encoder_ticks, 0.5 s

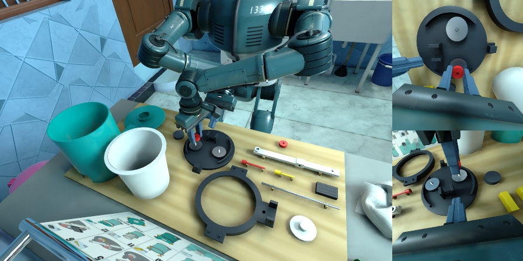R joints 89 -2 -124 127 -144 105 143, 350 -14 52, 78 -8 -62, -10 -100 0, 0. L joints 95 5 -107 84 -83 75 151, 446 -37 74, 0 1 -100, 96 -27 0, 25. Torso joints 361. Base. Camera 874 213 583, -62 -36 -70, -42 90 -9
3065,2027,635,3488,407,3242,3675,0,3133,2109,833,2999,1108,2901,3763,25,361,0,0,2048

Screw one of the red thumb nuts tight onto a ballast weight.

3057,2013,634,3474,404,3248,3676,0,3126,2100,830,2991,1099,2895,3743,0,361,0,0,2048
